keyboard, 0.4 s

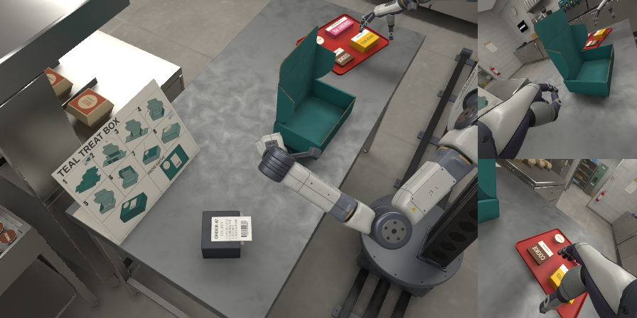R 533 1042 1349, -7 99 -12, -92 -2 40, 96, tips 15 -12 123, 21 106 124, 4 106 125, -13 107 122, -27 103 103. L 115 1013 733, 14 97 20, 17 17 -97, 0, tips 33 -78 94, 29 -110 121, 6 -40 64, -10 -37 59, -22 -38 54. Base. Camera 2010, 0 81 58, 100 0 0

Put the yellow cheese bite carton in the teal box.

R> a9 f3 w24 i1 e7 l3
